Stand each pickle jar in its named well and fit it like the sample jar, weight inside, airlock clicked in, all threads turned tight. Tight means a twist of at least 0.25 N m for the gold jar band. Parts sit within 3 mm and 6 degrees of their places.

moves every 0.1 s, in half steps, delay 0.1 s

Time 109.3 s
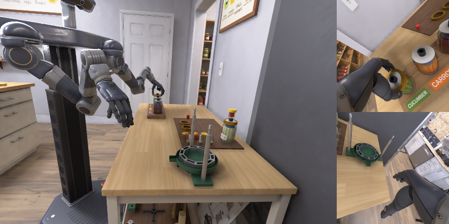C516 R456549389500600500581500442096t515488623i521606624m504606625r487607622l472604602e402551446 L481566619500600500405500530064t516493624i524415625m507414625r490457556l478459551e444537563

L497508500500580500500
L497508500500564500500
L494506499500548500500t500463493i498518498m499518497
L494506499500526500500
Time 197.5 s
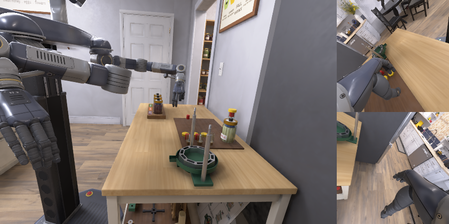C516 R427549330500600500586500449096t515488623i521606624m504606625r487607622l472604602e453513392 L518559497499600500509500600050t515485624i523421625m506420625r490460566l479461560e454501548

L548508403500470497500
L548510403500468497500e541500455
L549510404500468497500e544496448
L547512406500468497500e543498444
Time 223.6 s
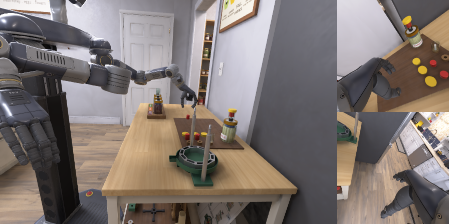C516 R427549330500600500586500449096t515488623i521606624m504606625r487607622l472604602e453513392 L538560487500600500400500496050t515486624i524421625m506421625r490459566l479460559e456523541

L545518412499536498500e547498446
L545520412499536498500e546498441
L546520411499536498500e544496435
L545522412499536498500e542494429
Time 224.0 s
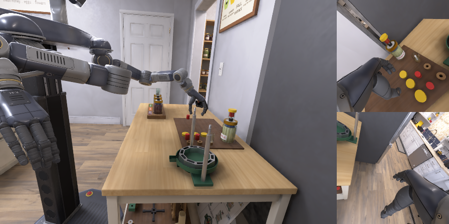C516 R427549330500600500586500449096t515488623i521606624m504606625r487607622l472604602e453514392 L548565467499600500403499524050t515486624i524421625m506421625r490459566l479460559e466522528

L545526412499536498500
L543530414499536498500
L541532420499532498500
L532534436500526497500
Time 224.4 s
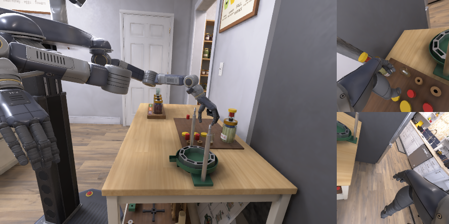C516 R427549330500600500586500449096t515488623i521606624m504606625r487607622l472604602e453513392 L558572447499600500413499549050t515486624i524421625m506421625r490459566l479460559e474521509

L520532460500518497500
L509524481499508498500
L502512496499502498500
hold
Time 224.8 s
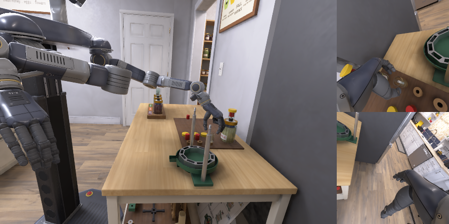C516 R427549330500600500586500449096t515488623i521606624m504606625r487607622l472604602e453513392 L561577441500600500418500557050t515486624i524421625m506421625r490459566l479460559e475522499

hold
L498498501
hold
hold
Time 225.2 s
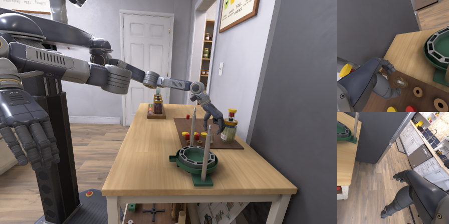C516 R427549330500600500586500449096t515488623i521606624m504606625r487607622l472604602e453513392 L562577441500600500418500557050t515486624i524421625m506421625r490459566l479460559e475522499

hold
hold
L497498502
hold
L497498502
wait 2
L496514501t500498500i500502500m500501501
L494530502t500495500i500505500m500504501
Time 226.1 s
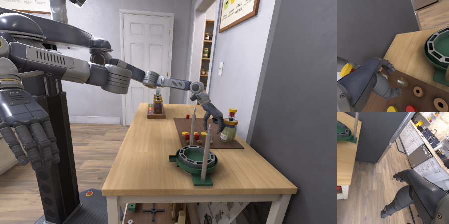C516 R427549330500600500586500449096t515488623i521606624m504606625r487607622l472604602e453513392 L561579442500600500418500557050t515485625i524421625m506421625r490459566l479460559e475523499

L496530501i500505500m500505500
L498520501t499495500i500505500m500506500
Lt499496500i500505500m500506500
L496502501t500496500i500505500m500505500
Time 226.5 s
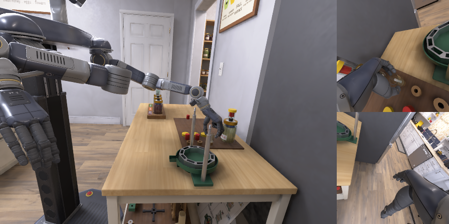C516 R427549330500600500586500449096t515488623i521606624m504606625r487607622l472604602e453513392 L562584442500600500418500557037t515480625i524427625m506428626r490459566l479460559e474525498

Lt500496500i500505500m500506500
L496498501t500495500i500505500m500506500
Lt500495500i500505500m500505500
Lt500500499i500503500m500501500
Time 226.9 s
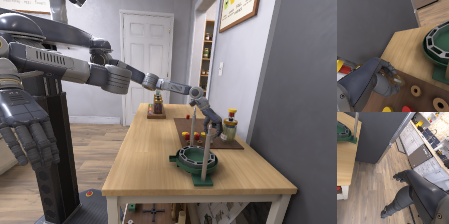C516 R427549330500600500586500449096t515488623i521606624m504606625r487607622l472604602e453513392 L561584442500600500418500557029t515477625i524432626m506433626r490459566l479460559e474525498

Lt501486496i499506498m500506497r500500499
L497496500t502473491i498512496m500512494r500500497l500500497
L497480500t504464486i498517494m499517492
L495460504r500500497
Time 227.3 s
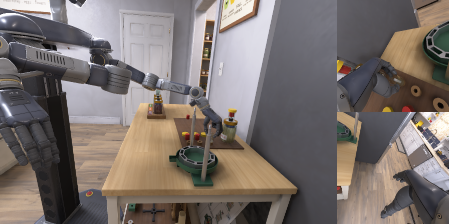C516 R427549330500600500586500449096t515488623i521606624m504606625r487607622l472604602e453513392 L561582442500600500418500557026t515474624i524434625m506434625r490459564l479460557e474524499

L487446520500494500500t503466487r500500497l501499498e503480538
L473442537500484500500l501499498
L460452560500476500500r500500497l500499498
L450466577500470500500
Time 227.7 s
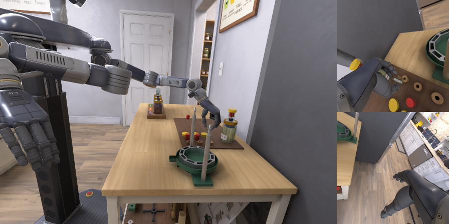C516 R427549330500600500586500449096t515488623i521606624m504606625r487607622l472604602e453514392 L556571450501600500412501547025t515474624i525434625m505434625r490459561l479459554e472522513

L445474583498466501500r500499497l500500498
L442474583500464503500
L445474583501464502500r500499497l500499498e461498569
L445476583501466502500
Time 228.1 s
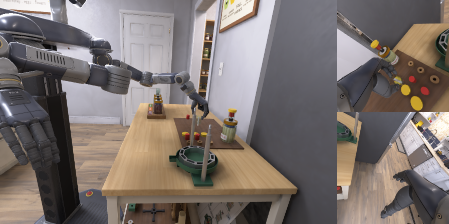C516 R427549330500600500586500449096t515488623i521606624m504606625r487607622l472604602e453513392 L544565468501600500403501522025t515474624i525434625m505434625r490459558l479459552e463523531

L445476583501466502500
L445476583500464503500i497517494r500499499l500500499
L445476583500464503500e454500549
L443476584501466502500
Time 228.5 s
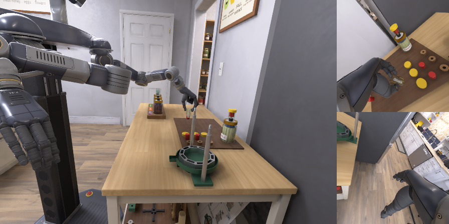C516 R427549330500600500586500449096t515488623i521606624m504606625r487607622l472604602e453514392 L532560487500600500400500495025t515474624i525434625m505434625r490458556l478458551e452524543

L445474583501466502500
L445474583501464502500
L445476583501464502500e451498534
L445476583500466500500e448494534
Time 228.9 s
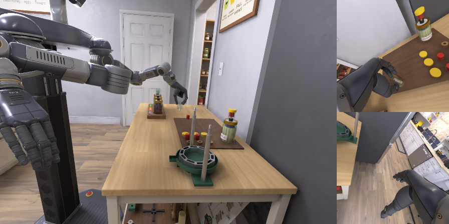C516 R427549330500600500586500449096t515488623i521606624m504606625r487607622l472604602e453513392 L520555505501600500405501469025t515474624i525434625m505434625r490458556l478458551e441525552

L445476583500466500500
L445476583500464503500
L445476583500464503500
L445476583501466502500e449492522
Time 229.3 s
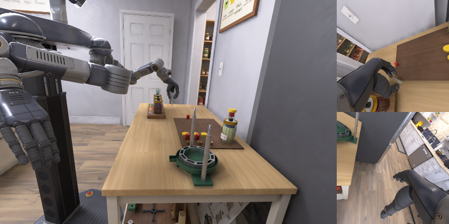C516 R427549330500600500586500449096t515488623i521606624m504606625r487607622l472604602e453513392 L508550524501600499417500445025t515474624i525434625m505434625r490458556l478458551e428525558

L445476583501466502500e448490521
L445476583501466502500e449496515
L445480583500466500500e451494511
L445486583500464500500e448496511
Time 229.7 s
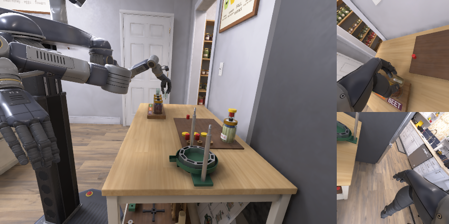C516 R427549330500600500586500449096t515488623i521606624m504606625r487607622l472604602e453513392 L496545543501600500434500425025t515474624i525434625m505434625r490458556l478458551e416524561

L447492576501466502500
L453498567501472502500
L467508547500480500500
L481516524500488500500
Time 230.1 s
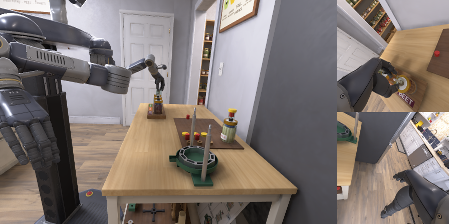C516 R427549330500600500586500449096t515488623i521606624m504606625r487607622l472604602e453514392 L486545558500600499452500412025t515474624i525434625m505434625r490458556l478458551e406525562

L492512509
hold
hold
hold
Li496518493r499499500
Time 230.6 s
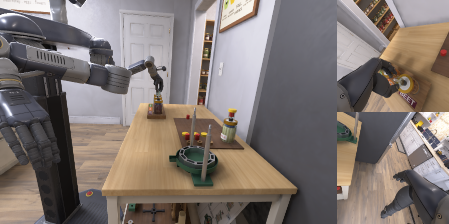C516 R428549330500600500586500449096t515488623i521606624m504606625r487607622l472604602e453514392 L486547559500600500454500411025t515474624i525434625m505434625r490458556l478458551e405526562

hold
L498498497t503470489i497516494m500514494
Lt502477493i498513496m501511496r500500499
hold
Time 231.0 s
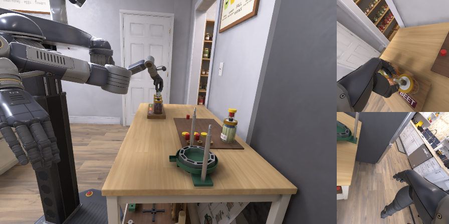C516 R427549330500600500586500449096t515488623i521606624m504606625r487607622l472604602e453514392 L486547559500600500454500411025t515474624i523434625m505435625r490457556l478458551e405526562

Lt501476493
hold
hold
L499502498
